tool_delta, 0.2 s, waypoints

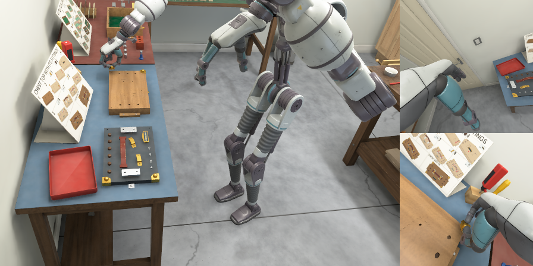R -391 1034 1753, 0 100 -1, -93 0 -37, 3, tips 24 40 134, 28 71 136, 9 56 79. L 112 490 859, 0 100 0, 86 0 51, 119, tips 21 14 152, 30 -130 154, 6 -130 154. Base. Camera 1906, 6 64 77, 99 -10 0

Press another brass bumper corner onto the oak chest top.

R501500500500500500497t501511495i501490495m500500501 L500500500 B500500500
